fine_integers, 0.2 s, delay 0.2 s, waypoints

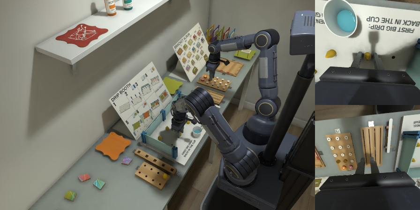R 447 -370 132, 0 1 -100, 0 100 1, 16. L 442 63 14, -1 -1 -100, 0 100 -1, 34. Base. Camera 12 834 1097, 43 -58 -69, -83 -55 -6
44687,-37031,13181,4,-31407,-86,1578,44201,6325,1376,35,-31328,83,3447,0,0,0

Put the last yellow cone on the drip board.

44679,-36999,13195,2,-31499,-65,1579,44149,6439,7612,-72,-31416,40,3447,32,-47,5
